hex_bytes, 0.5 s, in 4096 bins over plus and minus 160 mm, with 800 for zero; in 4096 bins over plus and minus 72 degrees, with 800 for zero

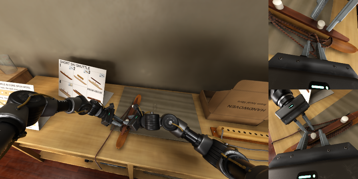R -41 641 398, -62 64 45, 59 0 81, 37. L -94 694 410, 72 69 -6, -9 0 -100, 22. Base. Camera 1521, 0 69 72, 100 0 0

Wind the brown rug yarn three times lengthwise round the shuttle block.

800808804800800800F7F8058057FD800800800DDA800800800
